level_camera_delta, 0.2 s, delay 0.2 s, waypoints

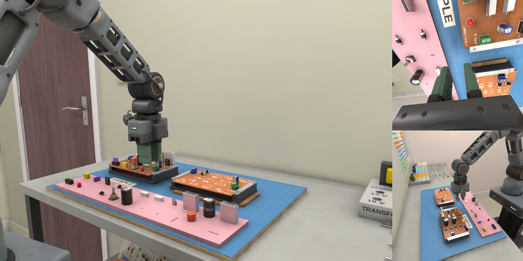R -125 206 789, 1 100 0, 60 -1 80, 24. Base. Camera 306, 0 17 99, 100 1 0

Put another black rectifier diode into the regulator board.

R421537488500500501500 B501500499
